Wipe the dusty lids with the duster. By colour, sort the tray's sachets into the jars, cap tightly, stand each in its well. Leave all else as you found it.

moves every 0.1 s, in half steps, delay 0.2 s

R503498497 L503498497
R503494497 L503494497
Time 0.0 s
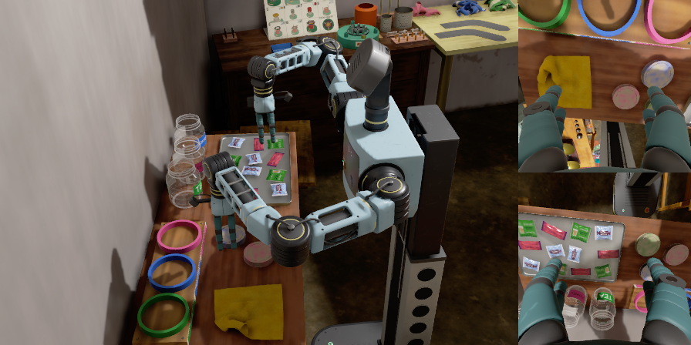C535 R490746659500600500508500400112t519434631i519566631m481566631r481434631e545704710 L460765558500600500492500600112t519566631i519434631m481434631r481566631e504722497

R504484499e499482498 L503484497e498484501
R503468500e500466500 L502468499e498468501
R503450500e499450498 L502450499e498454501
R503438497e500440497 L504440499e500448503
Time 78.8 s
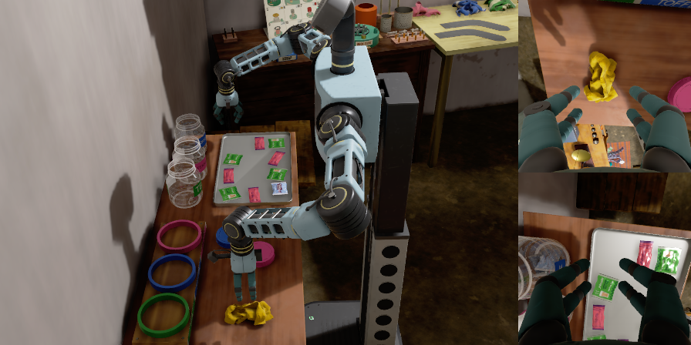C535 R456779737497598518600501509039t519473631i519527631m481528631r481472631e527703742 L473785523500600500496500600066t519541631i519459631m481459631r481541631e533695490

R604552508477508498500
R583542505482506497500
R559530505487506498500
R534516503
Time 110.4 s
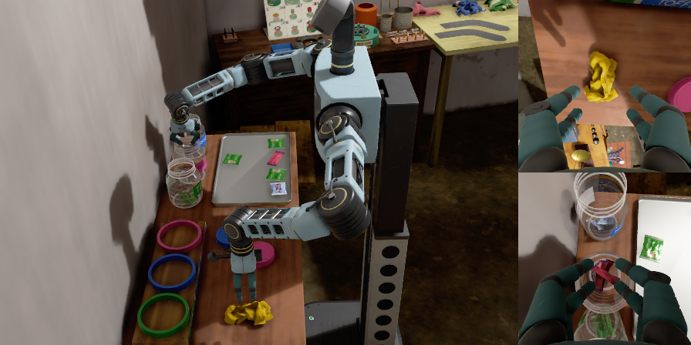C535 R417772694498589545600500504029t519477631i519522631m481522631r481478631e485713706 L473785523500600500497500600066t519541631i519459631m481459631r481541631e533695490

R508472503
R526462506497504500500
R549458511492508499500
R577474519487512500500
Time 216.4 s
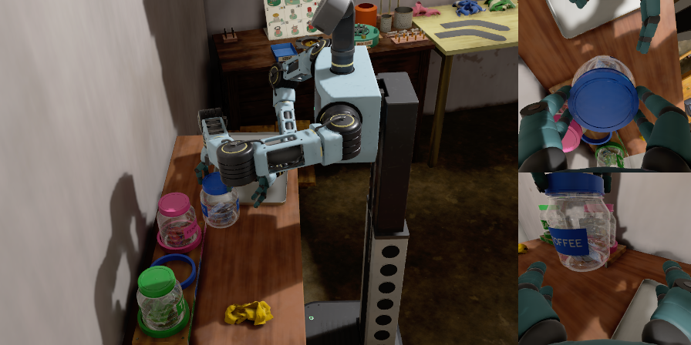C535 R466790635418518445444500583112t519419621i519581621m481580622r481418621e509730722 L452761605499600500594501466082t519548631i519450632m481448631r481548632e476694533

L476496376499440498500i505555487m505556488r505449487
L467498378499440498500i505555487m505556488r505449487
L458498383499440498500i505555487m505556488r505449487
L448500390499440498500i505555487m505556488r505449487
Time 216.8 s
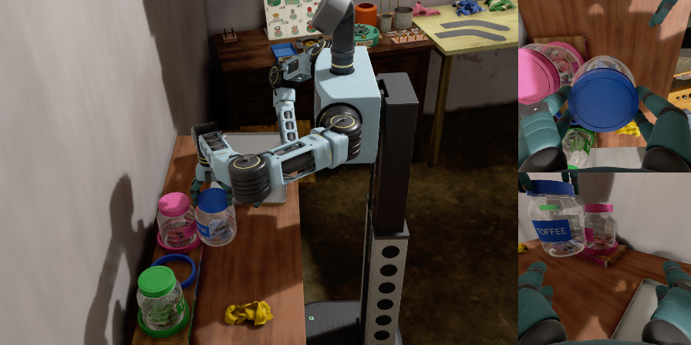C535 R466790635418517445444500583112t519419621i519581621m481580622r481418621e509730722 L449760586500600500600500497082t519548631i519450632m481448631r481548632e483693520

L431500407498440501500i505555487m505556488r505449487
L414500424498440501500i505555487m505556488r505449487
L398498440498440501500i505555487m505556488r505449487
L392500448498442501500i505555487m505556488r505449487
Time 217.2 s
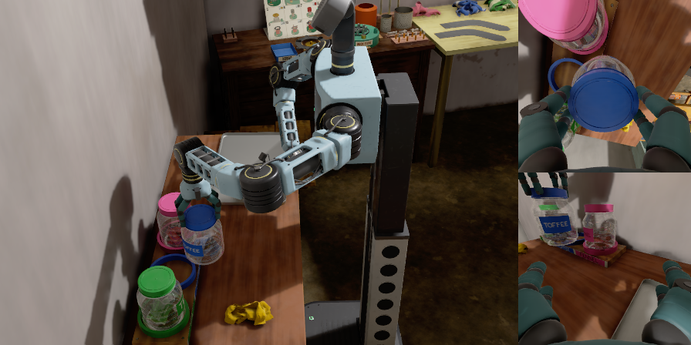C535 R466790635418517445444500583112t519419621i519581621m481580622r481418621e509730722 L439760568500600500595499532082t519548631i519450632m481448631r481548632e489693512

L401506458498448501500i505555487m505556488r505449487
L419514467498458501500i505555487m506556488r505449487
L448524479500472503500i506555487m506556488r505449487
L474532491i506555487m506556488r506449487
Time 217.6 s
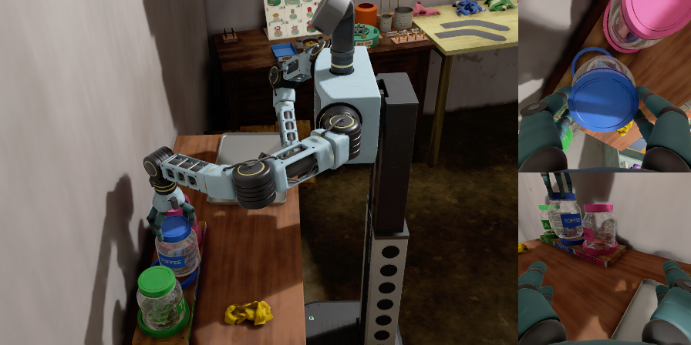C535 R466790635418518445445500583112t519419621i519581621m481580622r481418621e509730722 L421761559501600500579499562082t519548631i519450632m481448631r481548632e485694517

L490534498498494504500i506555487m506556488r506449487
L500532500i506555487m506556488r506449487e493508511
L501526502498500501500i506555487m506556488r506449487
L503518503i506555487m506556488r506449487
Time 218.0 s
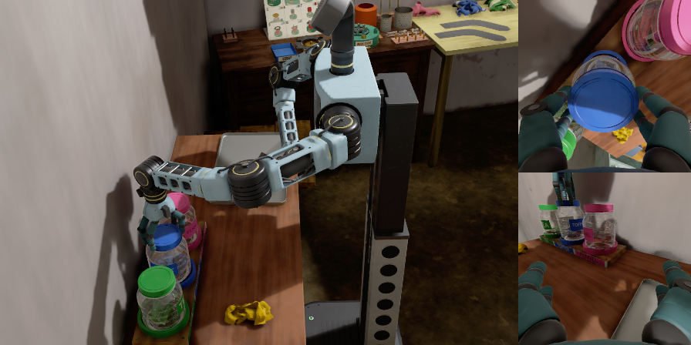C535 R466790635418517445445500583112t519419621i519581621m481580622r481418621e509730722 L416767556500600500572500569082t519548631i519450632m481448631r481548632e483697521

Li506555487m506556488r506449487
Li506555487m506556488r506449487
L503502500i506555487m506556488r506449487
Li506555487m506556488r506449487
Li506555487m506556488r506449487
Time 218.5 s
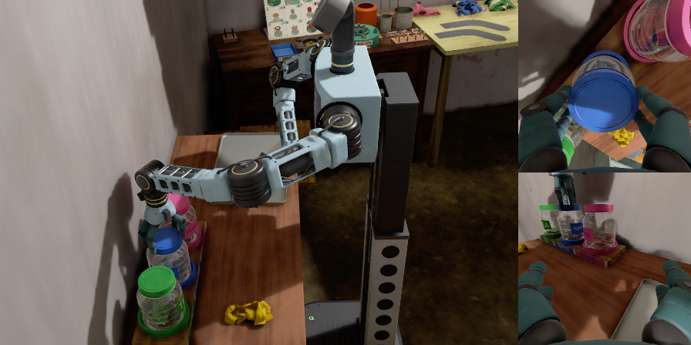C535 R466790635418517445444500583112t519419621i519581621m481580622r481418621e509730722 L416769557500600500573500569082t519548631i519450632m481448631r481548632e482698522

Li506555487m506556488r506449487
Li506555487m506556488r506449487
Li506555487m506556488r506449487
R501500502 Li506555487m506556488r506449487
Li506555487m506556488r506449487
Li506555487m506556488r506449487
Li506555487m506556488r506449487
Li506555487m506556488r506449487
Li506555487m506556488r506449487
Li506555487m506556488r506449487
Lt499482500i503529499m503530499r503473498
Lt500501500i500501500m500501500r500501500
Lt500502500i500498500m500498500r500502500
Lt500503500i500496500m500496500r500504500
Lt500511500i500490500m500490500r500510500
Lt500514500i500487500m500487500r500513500
Lt499510500i500493500m500493500r500510500
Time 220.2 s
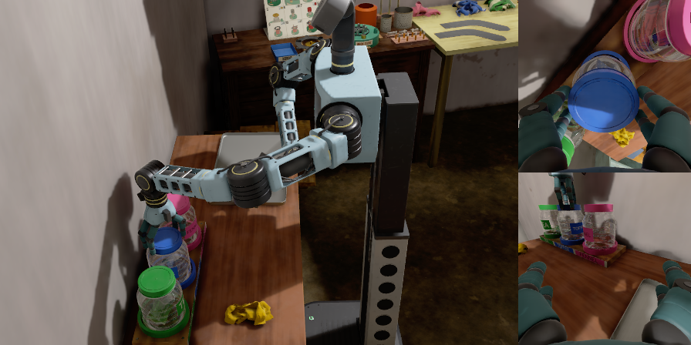C535 R466790635418517445444500583112t519419621i519581621m481580622r481418621e509730722 L416770557500600500573500569088t519551631i519447631m481445631r481551631e482698522

Lt499503500i500498500m500500499r500504500
L504490499t500499500m500503500
L504478499t500498500
L511460501m500501500
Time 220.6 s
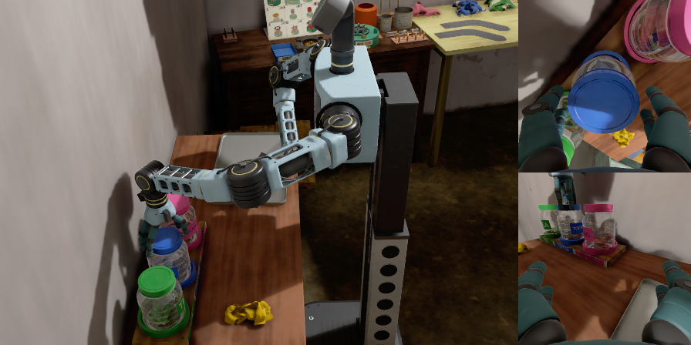C535 R466790635418517445444500583112t519419621i519581621m481580622r481418621e509730722 L416770557500600500573500569111t519564631i519437631m481436631r481563631e482698522

L524442500
L552438500
L581444496
L604456495
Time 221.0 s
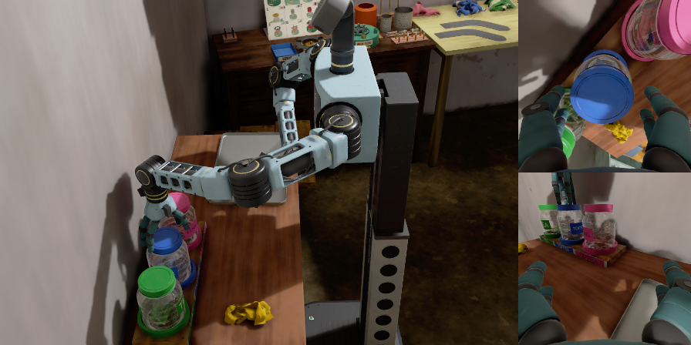C535 R466790635418517445444500583112t519419621i519581621m481580622r481418621e509730722 L417764557500600500573500569108t519562631i519438632m481438631r481562631e483695520

L612466496
L605474497
L582482498
L552488500
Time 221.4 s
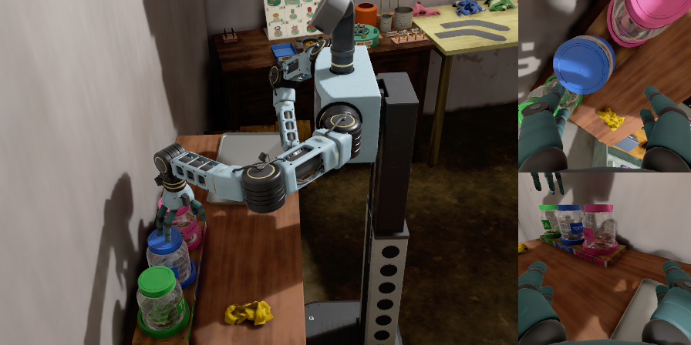C535 R466790635418517445444500583112t519419621i519581621m481580622r481418621e509730722 L432756556499600500573501569108t519562631i519438632m481438631r481562631e492692509

L527494501
hold
L506500500
hold
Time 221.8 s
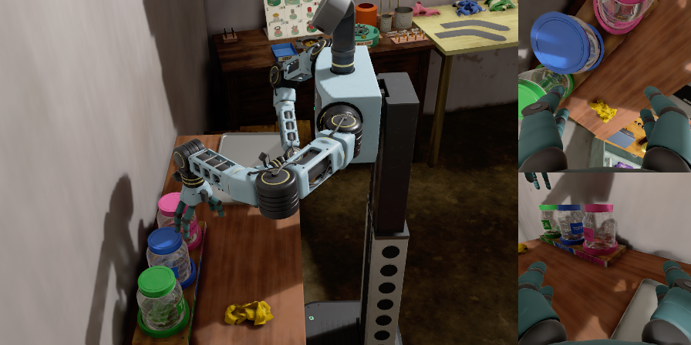C535 R466790635418517445444500583112t519419621i519581621m481580622r481418621e509730722 L443753556500600500573501569108t519562631i519438632m481438631r481562631e498691503

hold
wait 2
L503498503
hold
hold
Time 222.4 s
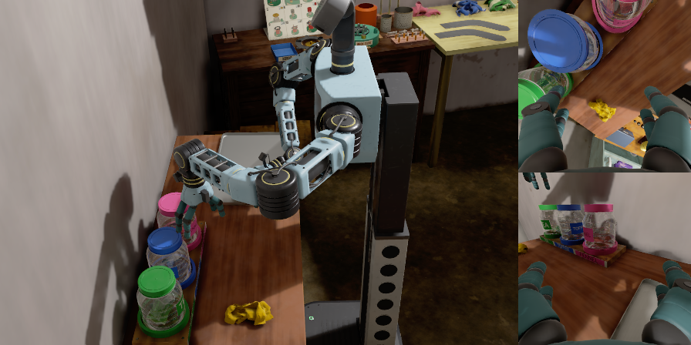C535 R466790635418517445444500583112t519419621i519581621m481580622r481418621e509730722 L443754556500600500573500569108t519562631i519438632m481438631r481562631e498691503

hold
hold
hold
hold
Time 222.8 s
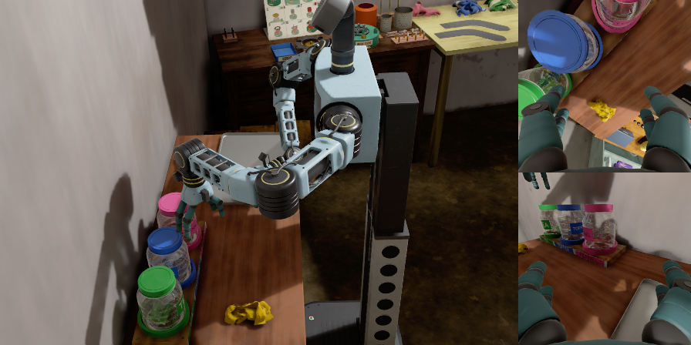C535 R466790635418517445444500583112t519419621i519581621m481580622r481418621e509730722 L443754556500600500573500569108t519562631i519438632m481438631r481562631e498691503

hold
hold
hold
hold
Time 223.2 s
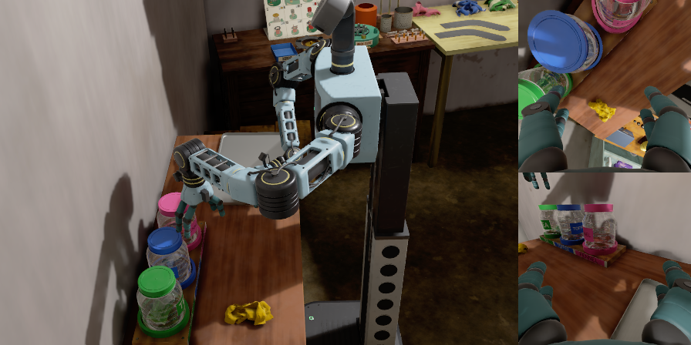C535 R466790635418517445444500583112t519419621i519581621m481580622r481418621e509730722 L443754556500600500573500569108t519562631i519438632m481438631r481562631e498691503

done
